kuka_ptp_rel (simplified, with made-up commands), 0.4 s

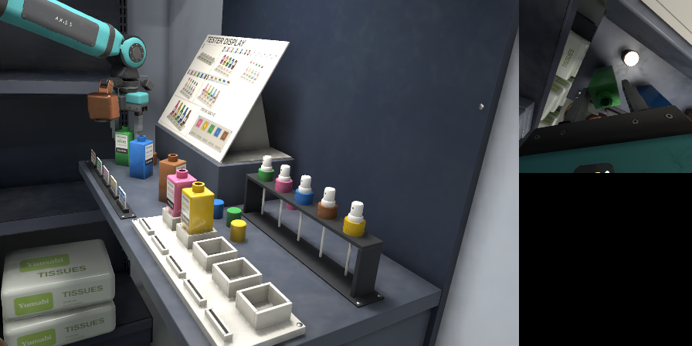R joints -47 3 105 0 72 161, 478 447 883, 0 0 -100, 91 -41 0, 58. Camera 650 -708 1165, 17 94 -31, 99 -15 9

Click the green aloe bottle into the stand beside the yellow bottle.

PTP_REL {A1 -0.02, A2 0.25, A3 0.54, A4 0.02, A5 -0.70, A6 -0.06}
